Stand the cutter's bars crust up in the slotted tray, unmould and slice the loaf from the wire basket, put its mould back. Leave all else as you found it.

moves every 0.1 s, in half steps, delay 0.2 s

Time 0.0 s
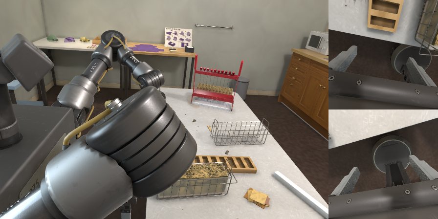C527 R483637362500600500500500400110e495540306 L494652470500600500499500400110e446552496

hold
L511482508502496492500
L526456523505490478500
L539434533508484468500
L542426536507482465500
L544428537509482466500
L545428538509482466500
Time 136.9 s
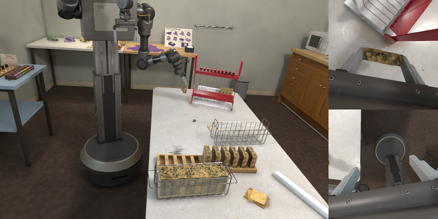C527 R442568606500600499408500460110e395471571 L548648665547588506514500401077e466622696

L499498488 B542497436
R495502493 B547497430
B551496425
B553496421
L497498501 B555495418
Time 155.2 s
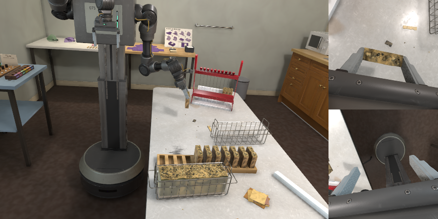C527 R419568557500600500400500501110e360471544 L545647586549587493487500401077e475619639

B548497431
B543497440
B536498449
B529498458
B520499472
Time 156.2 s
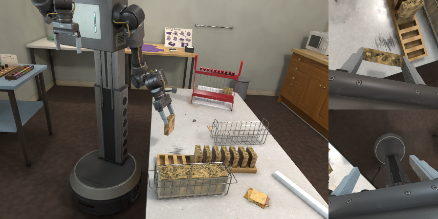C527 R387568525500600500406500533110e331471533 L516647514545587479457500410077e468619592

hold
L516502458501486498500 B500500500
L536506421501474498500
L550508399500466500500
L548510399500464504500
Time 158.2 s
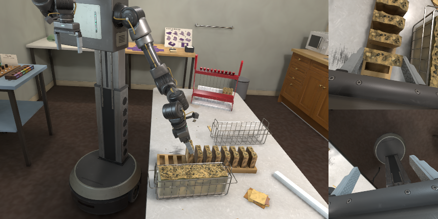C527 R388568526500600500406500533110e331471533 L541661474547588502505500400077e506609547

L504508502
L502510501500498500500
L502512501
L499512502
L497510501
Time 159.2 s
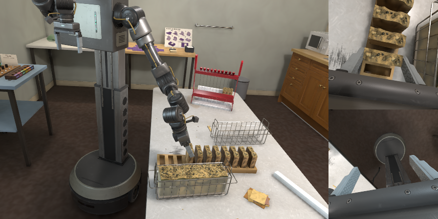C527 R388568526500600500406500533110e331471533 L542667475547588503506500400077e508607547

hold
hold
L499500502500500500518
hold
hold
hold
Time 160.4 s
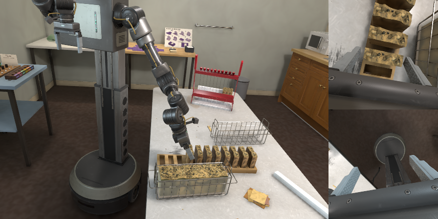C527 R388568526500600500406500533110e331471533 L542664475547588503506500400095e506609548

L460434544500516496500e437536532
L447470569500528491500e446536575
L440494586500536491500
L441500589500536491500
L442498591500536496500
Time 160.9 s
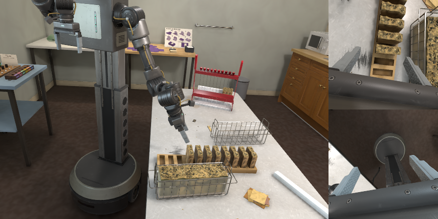C527 R388568525500600500406500533110e331471533 L532649484550586495491500400095e492617560

L439494592501538498500
L440488590502538501500
L446484584502536501500
L466488554502522501500
L487496525
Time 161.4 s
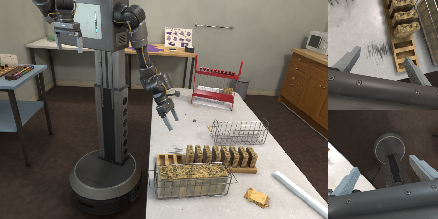C527 R388568526500600500406500533110e331471533 L517646509547585477456500410095e477619589

hold
hold
hold
hold
L497498501
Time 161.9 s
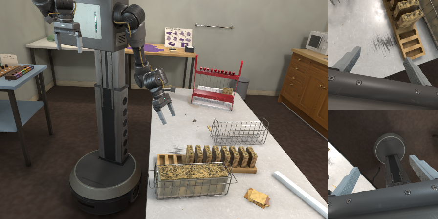C527 R388568526500600500406500533110e331471533 L515646512546586476453501412095e473618592

hold
hold
hold
B498500503
L499500502 B492500512
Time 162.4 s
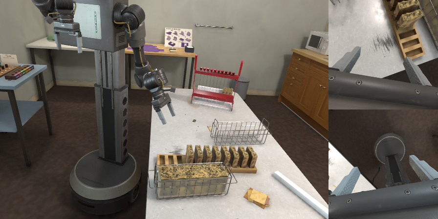C527 R388568526500600500406500533110e331471533 L515646512546586476453500412095e473618592

B483500524
R503498506 B473499537
L504498509 B464499549
R507498508 B457498559
R503498506 L503498506497500501500 B451497567
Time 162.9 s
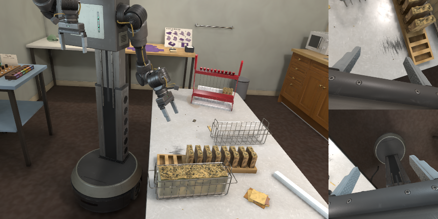C527 R396568532500600500403500525110e342471536 L524646529548586481461501408095e477618610

B446496575
B444496577
B443496578
L497500501 B442496579
B445496576
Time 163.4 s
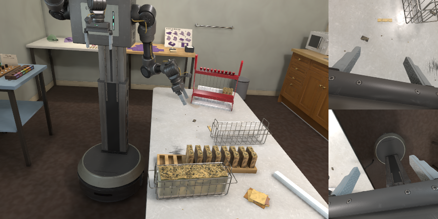C527 R421568559500600500400500500110e368471549 L545646589551586492486500401095e478618656

B449496570
B454497563
L498498495 B461498553
B468498543
B477499532
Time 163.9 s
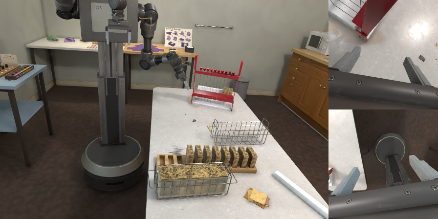C527 R437568592500600500403500474110e387471567 L550646653551586505511499401095e468618698

L500500496 B486499518
hold
R498502492 L500500491
hold
R499500497
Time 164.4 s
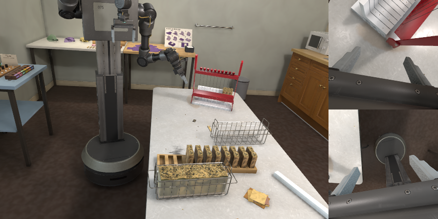C527 R440568603500600499406500467110e391471573 L547646672551586509519499402095e464618708

hold
hold
hold
hold
hold
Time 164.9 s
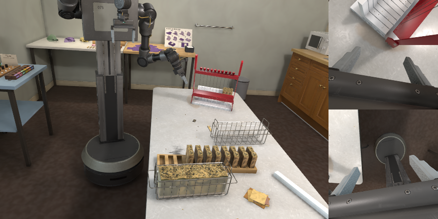C527 R440568603500600500406500466110e391471572 L547646671551586510519500402095e464618708

hold
L523488537501492498500
L547476573501484498500
L564474589501484498500
L570476576501488498500
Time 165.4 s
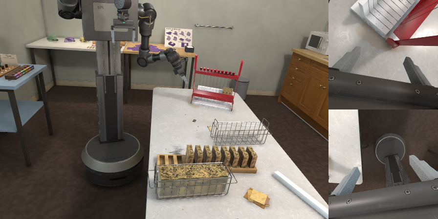C527 R440568602500600500406500466110e391471572 L551645676551585512523500403095e463619704

L585482553502500496500
L603488528501512498500
L611494505500524500500
L612496490501530503500
L610494477501534503500
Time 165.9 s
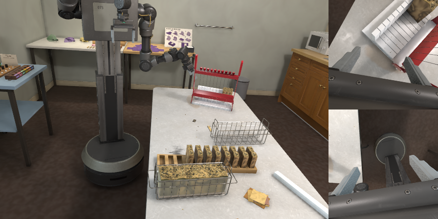C527 R440568602500600500406500466110e391471572 L571641689551585511523499403095e476623682

L608494472501536503500
L607496467500536504500
L606500468502536505500
L604506467503536504500e604458526
L601516468501532503500
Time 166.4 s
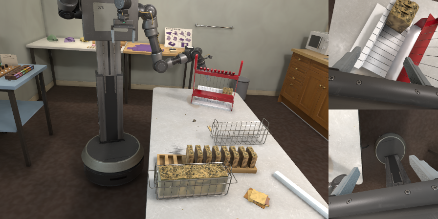C527 R440568602500600500406500466110e391471572 L601641682549587495490500401095e505617673

L599530467499526502500
L586540471499518502500
L552532483502510501500
hold
hold
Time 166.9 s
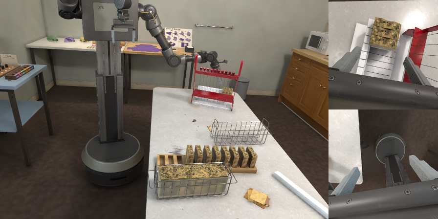C527 R440568602500600500406500466110e391471572 L623647675545588486471500404095e524606684

hold
hold
hold
L502502501
L502500501
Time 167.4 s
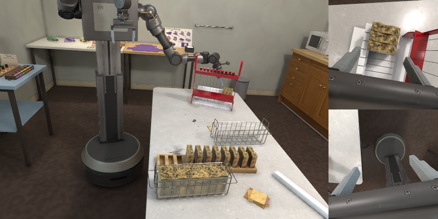C527 R440568602500600500406500466110e391471572 L623648675545588486470500405095e524606684

hold
hold
hold
hold
L510528499
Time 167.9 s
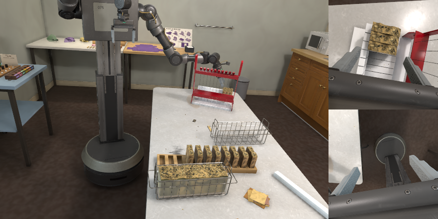C527 R440568602500600500406500466110e391471572 L624648675545588486470500405095e525606684

L518556496
L526568494500498500500
L526560494
L518534496
L505514498
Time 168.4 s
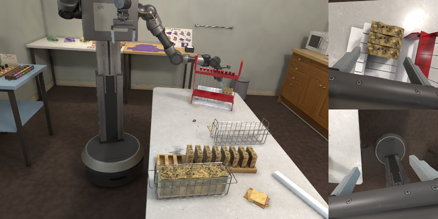C527 R440568602500600500406500466110e391471572 L628658674545588487471500404095e529603687

hold
hold
hold
L500500500500500500470
hold
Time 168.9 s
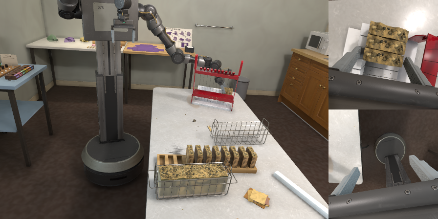C527 R440568602500600500406500466110e391471572 L629661673545588487471500404095e529602687

hold
hold
hold
hold
hold
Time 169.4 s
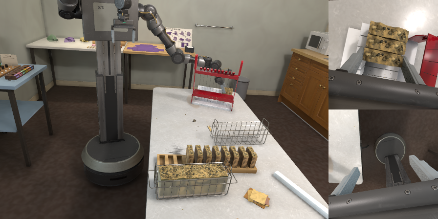C527 R440568602500600500406500466110e391471572 L629662673545588487471500404077e529602687

hold
L496460500
L490420501
L476394507498498499500
L454398514498496499500
L426426524498484499500
L402452534501472498500
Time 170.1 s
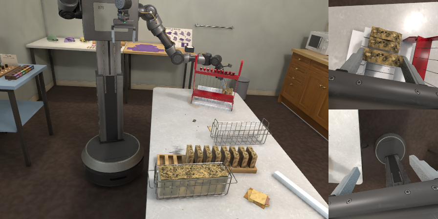C527 R440568602500600500406500466110e391471572 L626647674545588486472500404077e525605683

L389478538501464498500
L384486538500462496500
L384494538500460496500
L383498537500460496500
L382504534501460498500
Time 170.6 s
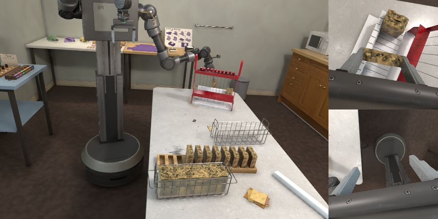C527 R440568602500600500406500466110e391471572 L601637683550587498497500400077e502618675

L384508530501462498500
L381516522500462500500
L382524512500468500500e392498592
L386536493499478502500
L390544477497488505500
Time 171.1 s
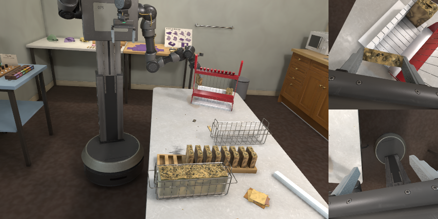C527 R440568602500600500406500466110e391471572 L569640690549586517533500406077e474622692

L395550459496500507500
L406548451496508507500
L438532467
L474514486
hold
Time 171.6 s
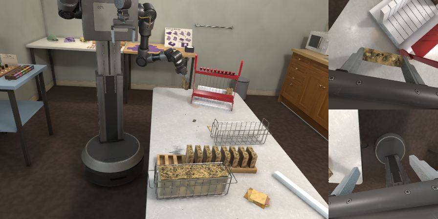C527 R440568602500600500406500466110e391471572 L547650683545588517535500406077e461615714

hold
hold
B502500497
B508500489
B516500478
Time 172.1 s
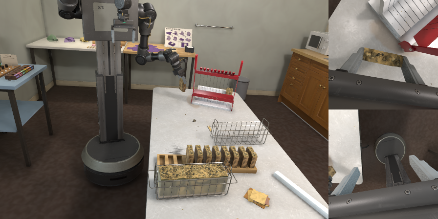C527 R440568602500600500406500467110e391471572 L545651682545588516534500406077e460616713

B525499469
B533499462
R499502490 L500500491 B540499453
B546498443
L499498497 B551498434
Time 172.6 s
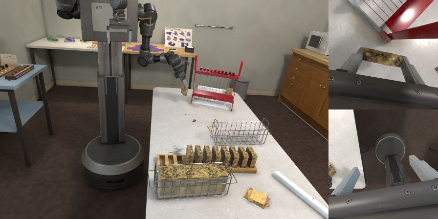C527 R434568587500600500402500479110e380471562 L549651653546588510522500402077e470616691

B555497428
B557497424
L496498495 B557497422
B556497424
L498496504500502500500 B555497424
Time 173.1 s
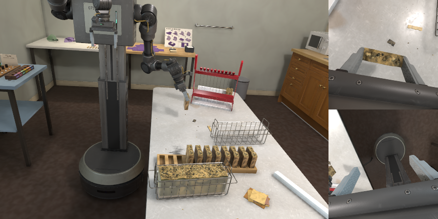C527 R416568554500600500400500505110e357471544 L544651587547588498496500400077e478616644

R497498505 B551497429
B547498434
B541498442
B533499453
B526499463
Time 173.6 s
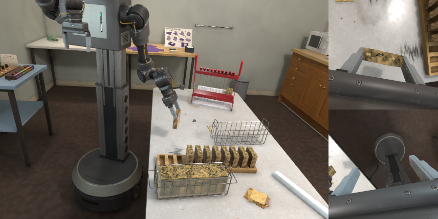C527 R390568528500600500405500530110e332471534 L523651527545588486470500405077e474616601

L502498508 B518500475
B509500486
R504500505 L503500506
hold
hold
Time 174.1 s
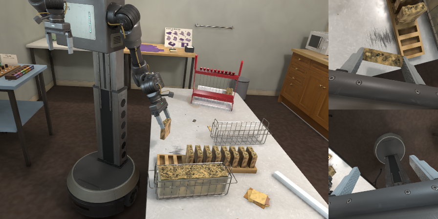C527 R379568520500600500408500539110e324471532 L511651507544588482461500408077e470616588

L500498500500498500500
hold
hold
hold
hold
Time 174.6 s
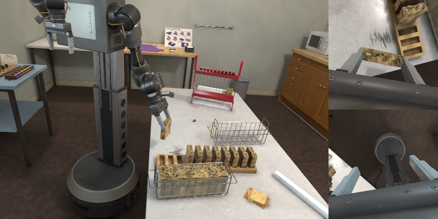C527 R380568521500600500408500540110e324471532 L511651507544588482461500408077e470616588

L514502469498488499500
L526504435499474497500
L534500412501466498500
L532498411500466500500
L533498413499466502500
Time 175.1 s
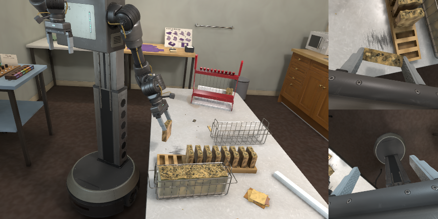C527 R379568521500600500408500540110e324471532 L514651499546588486472500404077e479617575

L535502419499468502500
L542518430499470502500
L548534440500474500500
L548544462500484500500
L538542480
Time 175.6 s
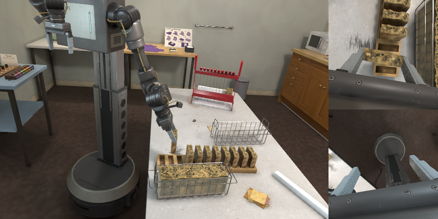C527 R379568521500600500408500540110e324471532 L524654479547588501500500400077e491616550

L521526495497498501500
hold
L496498503
hold
hold
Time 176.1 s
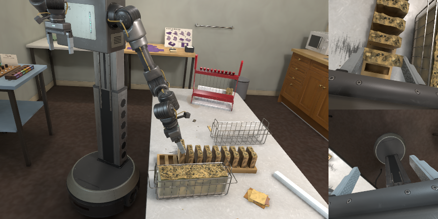C527 R380568521500600500408500540110e324471532 L531661474547588502506500400077e496613548

hold
hold
L499502502
L499506502
L499510502
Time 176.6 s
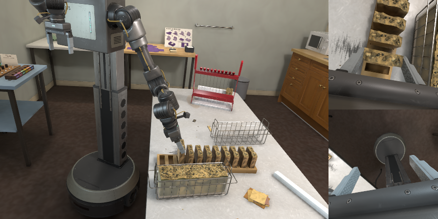C527 R380568521500600500408500540110e324471532 L531661474547588502506500400077e496613548

L500512500500502500500
L500512500
L500510500
L497510501
L497510501
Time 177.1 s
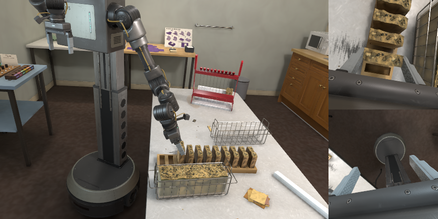C527 R380568521500600500408500540110e324471532 L531664474547588502505500400077e498612549

L500510500
L500510500
L500512500
L499510502
hold
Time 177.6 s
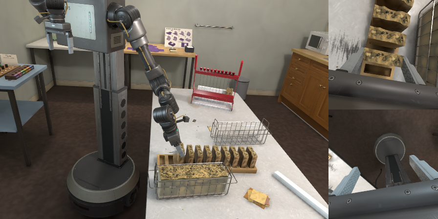C527 R380568521500600500408500540110e324471532 L531667474547588502505500400077e499611548

hold
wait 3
L499498497
hold
L498498499
hold
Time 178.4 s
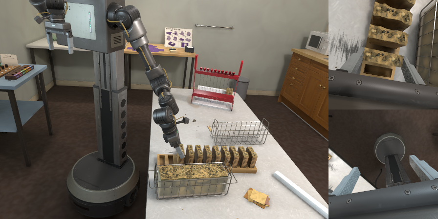C527 R380568521500600500408500540110e324471532 L531669474547588502505500400077e499611548

hold
hold
L500498500500500500518
hold
hold
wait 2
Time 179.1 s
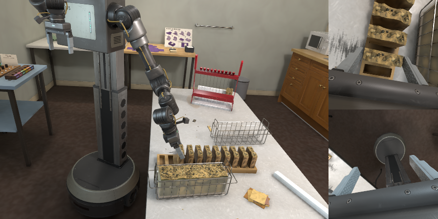C527 R380568521500600500408500540110e324471532 L531668474547588502505500400095e499611548

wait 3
L497462501
L495426502
L484404509500504500500e443528496
L473412524501510498500e437528507
L462446554500520496500e443526551
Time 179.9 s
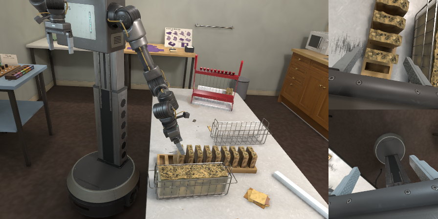C527 R380568521500600500408500540110e324471532 L529657475547589501504499400095e493614548

L455486580501530494500
L447508599501538494500
L444508599502540496500
L440498595500538500500
L438488585501536503500
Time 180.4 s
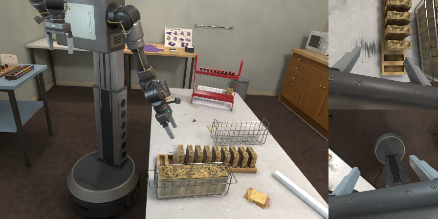C527 R380568521500600500408500540110e324471532 L518651494549587489478500402095e482617572

L458488552501522503500
hold
hold
hold
hold
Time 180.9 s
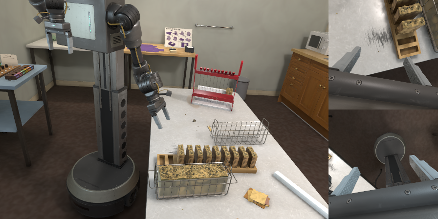C527 R379568521500600500408500540110e324471532 L509649505545587481462500407095e472616587

hold
hold
L496500503
hold
hold
